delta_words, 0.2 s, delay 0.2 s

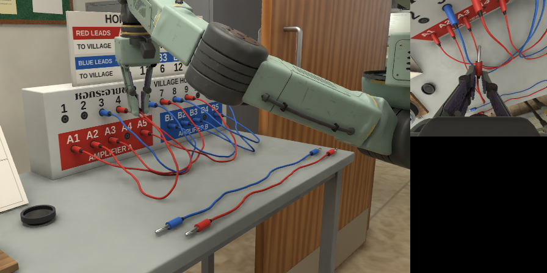R -146 158 891, -2 100 5, 90 -1 44, 12. Base. Camera 324, 0 25 97, 100 1 0

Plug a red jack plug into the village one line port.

R left 79 up 1 near 28 ccw 18 tipleft 1 close 12
